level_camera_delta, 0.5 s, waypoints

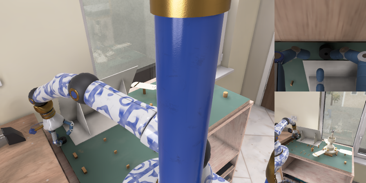R -407 674 726, 11 99 7, -11 -5 99, 47, tips 0 -32 133, 27 15 133, -27 15 133. Base. Camera 733, -4 52 85, 100 8 0

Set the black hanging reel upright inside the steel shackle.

R490503514501500501501t500500500i500500500m500500500
